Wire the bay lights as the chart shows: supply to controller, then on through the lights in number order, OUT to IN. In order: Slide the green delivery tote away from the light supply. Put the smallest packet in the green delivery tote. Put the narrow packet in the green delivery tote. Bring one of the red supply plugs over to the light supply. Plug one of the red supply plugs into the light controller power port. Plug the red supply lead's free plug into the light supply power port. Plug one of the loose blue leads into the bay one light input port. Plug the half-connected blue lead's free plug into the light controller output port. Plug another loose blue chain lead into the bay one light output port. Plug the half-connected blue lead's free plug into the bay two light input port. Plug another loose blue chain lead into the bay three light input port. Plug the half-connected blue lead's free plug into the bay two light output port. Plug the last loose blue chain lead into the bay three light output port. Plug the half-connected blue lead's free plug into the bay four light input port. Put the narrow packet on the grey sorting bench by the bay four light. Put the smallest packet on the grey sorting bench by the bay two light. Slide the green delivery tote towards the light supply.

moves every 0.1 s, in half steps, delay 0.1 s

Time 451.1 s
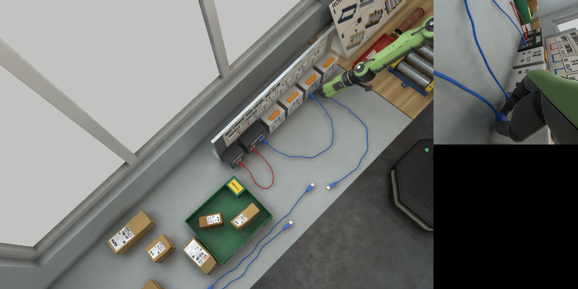C569 R556893449464582545421499439002t515535624i517559626m507545562r490543556e647807456

R495500504
R495500504500500500500
R495500504t504517494
R495500504500500500500
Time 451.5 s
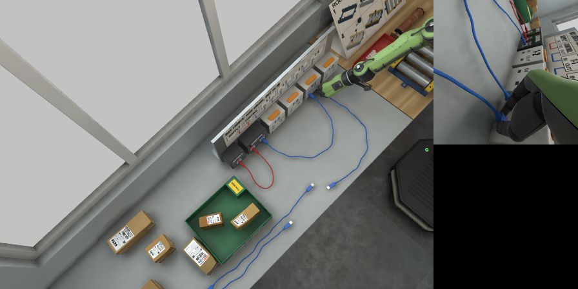C569 R555893450463581545421498439002t515535624i517559626m507545562r490543556e647807455

hold
R498500503500500500500
hold
hold
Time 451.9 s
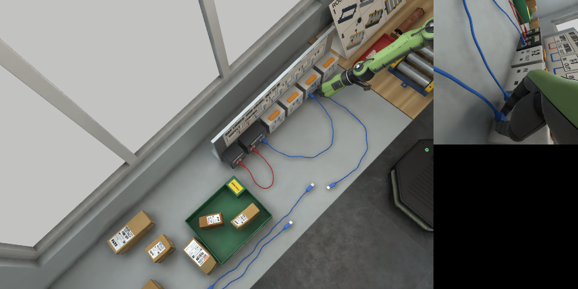C569 R555893450463581545421498439002t517535624i517559626m507545562r490543556e647808455

R501500503t503526489i503474488m500500501
R502500504t505536482i506464480
Rt505536481i506464479
R500500504t505536481
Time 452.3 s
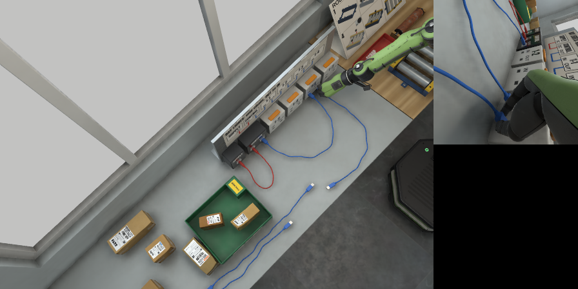C569 R555893450463581545421498439001t516535624i517559626m507545563r490543556e647807455

R498500508i507463479
R498500511m500500499
R497500512502500501500
R495502513
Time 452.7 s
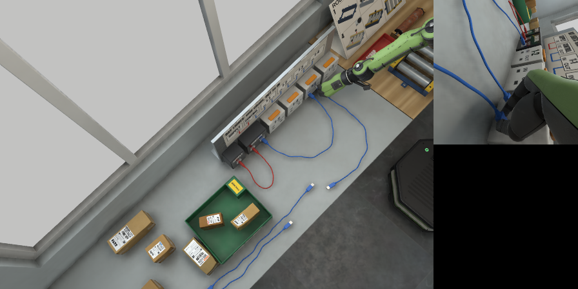C569 R555893451463581545421498438001t516536624i516559626m507545563r490543556e647807455

R495502513
R496502514
R495502516502502501500
R494502518
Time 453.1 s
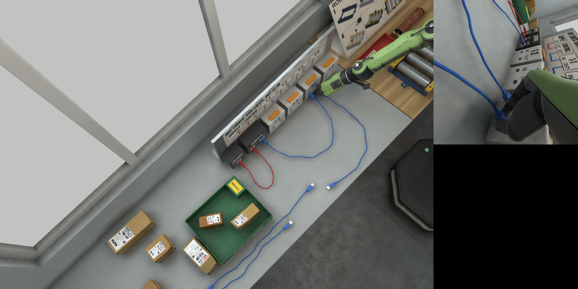C569 R554893451462581545422497438001t517536624i516559626m507545562r490543556e646808455

R493502519502502501500
R489504522
R488504523
R488504523502502501500
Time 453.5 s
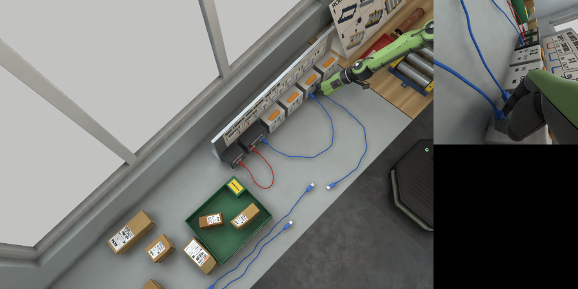C569 R554893452461581544422496438001t519536624i517559626m507545562r490543556e646809454

R488504523
R491504523
hold
R489506522
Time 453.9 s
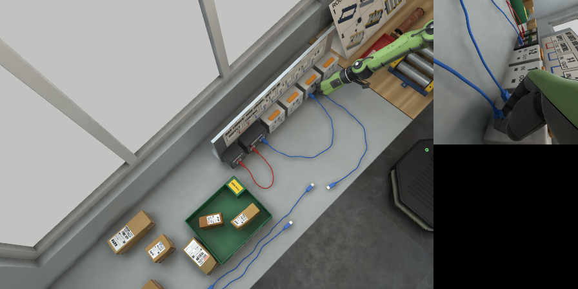C569 R553893452461581544422496438001t520536623i517559626m507545562r490543556e646808454

hold
hold
R494506515
R499504509503502499500
